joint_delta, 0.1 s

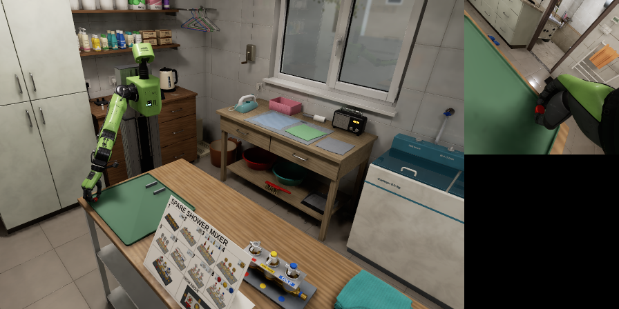R joints 44 37 56 -78 46, 594 -571 850, -1 0 -100, 40 -92 -1, 17, tips 16 33 123, 23 65 124, 6 65 124, -10 40 61. Torso joints 637. Base. Camera 1953 -868 1775, -66 58 -47, 65 76 3

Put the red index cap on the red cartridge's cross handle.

R519508524458491485t500509498i499495499m500495499r500501497 B500500500
